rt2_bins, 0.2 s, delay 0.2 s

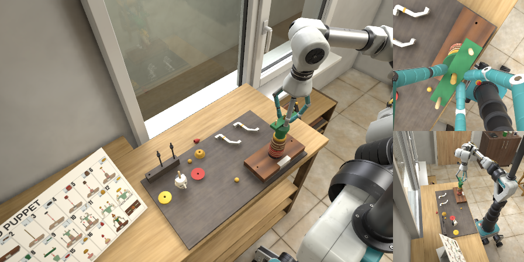R 344 -281 257, 4 -1 -100, -100 9 -5, 21, tips 0 -24 199, 9 10 197, -10 10 197. Base. Camera 67 329 950, 51 -40 -76, -68 -73 -7

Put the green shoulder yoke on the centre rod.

0 128 128 127 128 128 128 246 128 128 128 128 128 128 128 128 128 128 128 128
